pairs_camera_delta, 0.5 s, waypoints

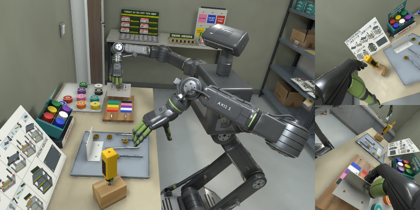R -231 -113 1497, -9 85 53, 8 53 -84, 0, tips 15 40 124, 23 53 125, 6 53 125, -10 42 56, -22 42 51. L -16 112 846, -9 86 50, 98 -2 20, 96, tips 15 12 123, 21 -106 124, 4 -106 125, -13 -107 122, -28 -104 102. Base. Camera 1652, 9 -86 -50

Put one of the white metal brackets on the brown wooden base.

R: position x=-8 y=-8 z=+37 rotation rx=+0.4 ry=+0.0 rz=-0.1 thumb thumb_x=+1 thumb_y=+16 thumb_z=-6 index index_x=-1 index_y=-7 index_z=-2 middle middle_x=-1 middle_y=-6 middle_z=-3 ring ring_x=+0 ring_y=+0 ring_z=+0 little little_x=+0 little_y=+0 little_z=+0 | L: position x=+0 y=+0 z=+0 rotation rx=+0.1 ry=+0.0 rz=+0.0 | base forward=+0 left=+0 turn_left=+0.0
